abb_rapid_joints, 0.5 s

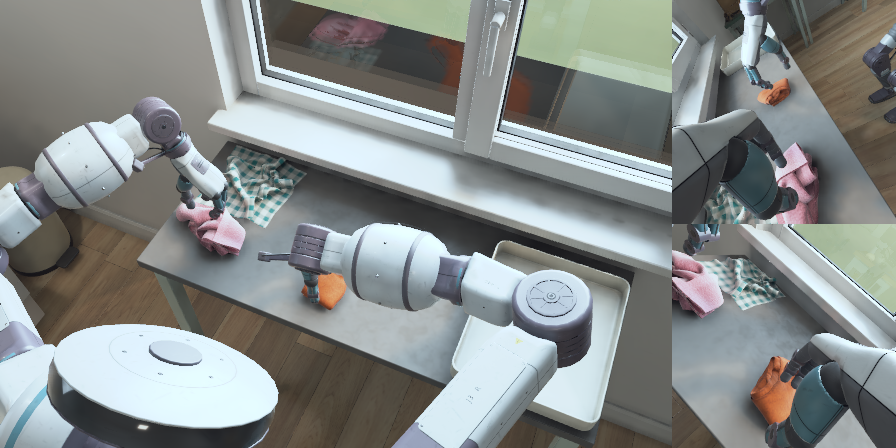R joints 126 24 -105 115 60 -71 83, 639 92 74, -16 -4 -99, 95 26 -16, 66, tips 22 15 154, 30 101 155, 6 101 155. L joints 100 67 -63 98 101 -84 -55, 680 407 133, -3 24 -97, -13 96 24, 19, tips 21 -31 153, 23 -86 154, 9 -54 93. Torso joints 369. Base. Camera -32 -322 1315, 53 29 -80, 42 -91 -4
T_ROB_R: MoveAbsJ [126.4,24.4,-105.0,114.9,59.9,-71.1,83.2], vmax, fine, tool0;
T_ROB_R: g_MoveTo 66.0;
T_ROB_R: Set_thumb [21.5,14.8,153.5];
T_ROB_R: Set_index [29.7,101.0,154.9];
T_ROB_R: Set_middle [6.0,101.3,154.7];
T_ROB_L: MoveAbsJ [99.8,67.3,-63.2,97.5,101.1,-83.8,-54.6], vmax, fine, tool0;
T_ROB_L: g_MoveTo 18.9;
T_ROB_L: Set_thumb [21.4,-30.5,153.5];
T_ROB_L: Set_index [22.7,-85.5,154.5];
T_ROB_L: Set_middle [8.8,-54.1,92.6];
Set_torso [368.6];
Set_base [0.0,0.0,0.0];

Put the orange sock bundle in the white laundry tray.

T_ROB_R: MoveAbsJ [124.5,24.1,-106.3,114.2,57.3,-70.0,84.0], vmax, fine, tool0;
T_ROB_R: g_MoveTo 66.3;
T_ROB_R: Set_thumb [21.6,14.5,153.5];
T_ROB_R: Set_index [29.7,101.3,155.0];
T_ROB_R: Set_middle [6.1,101.4,154.6];
T_ROB_L: MoveAbsJ [99.7,67.3,-63.2,97.6,101.0,-83.7,-54.6], vmax, fine, tool0;
T_ROB_L: Set_thumb [21.6,-30.2,153.0];
T_ROB_L: Set_index [22.5,-85.8,154.5];
T_ROB_L: Set_middle [8.0,-54.3,92.5];
